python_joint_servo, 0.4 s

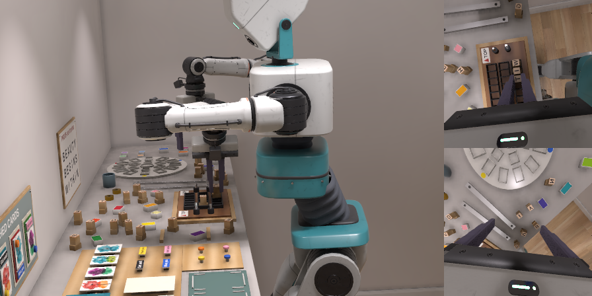R joints 104 82 -95 119 96 -97 -95, 360 -381 944, 0 0 -100, -74 -67 0, 128. L joints 89 13 -96 127 -106 69 -145, 265 -77 877, 5 -34 -94, -99 -14 0, 18. Torso joints 328. Base. Camera 24 1797 1422, 11 -97 -22, -99 -11 -4
right.servo_j([1.817, 1.431, -1.662, 2.079, 1.673, -1.687, -1.653])
right.gripper.move(0.128)
left.servo_j([1.558, 0.224, -1.677, 2.215, -1.844, 1.201, -2.529])
left.gripper.move(0.018)
torso.move(0.328)
base.move(0.000, 0.000, 0.000)

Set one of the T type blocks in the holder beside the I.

left.servo_j([1.545, 0.220, -1.696, 2.208, -1.864, 1.195, -2.527])
left.gripper.move(0.012)
